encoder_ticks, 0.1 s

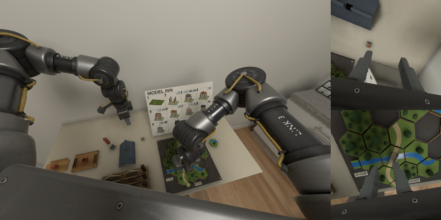R joints 89 -6 -118 131 -68 -19 20, 277 -52 74, 0 0 -100, 40 -92 0, 26. L joints 105 40 -115 123 -71 2 111, 440 271 176, 0 0 -100, 87 50 0, 51. Torso joints 781. Base. Head 9 50. Camera 126 13 672, 63 10 -77, 16 -99 0
3064,1980,700,3540,1273,1834,2278,26,3247,2504,743,3451,1236,2070,3311,51,781,0,0,2048,2150,2618

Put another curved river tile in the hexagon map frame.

3083,2099,685,3536,1298,1842,2079,26,3247,2504,743,3451,1236,2070,3311,51,781,0,0,2048,2148,2618
